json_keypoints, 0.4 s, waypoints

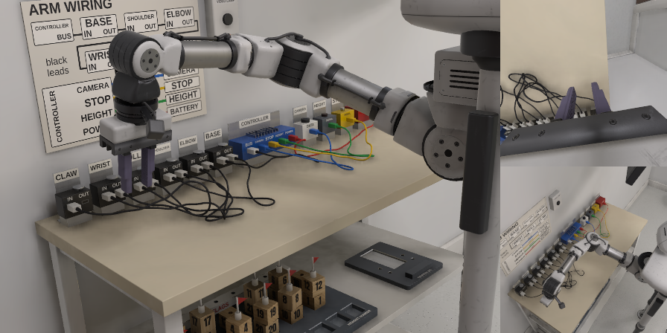R 595 438 133, 20 0 -98, -1 100 0, 30. Base. Camera -255 920 460, 72 -63 -31, -67 -74 -6
{"arm": {"points": [570.4, 437.9, 250.0, 595.0, 413.2, 132.5, 594.5, 463.1, 132.5]}, "base": [0.0, 0.0, 0.000]}

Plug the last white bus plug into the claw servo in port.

{"arm": {"points": [542.6, 432.6, 253.4, 566.2, 407.5, 135.7, 565.7, 457.4, 135.6]}, "base": [0.1, 0.1, 0.000]}
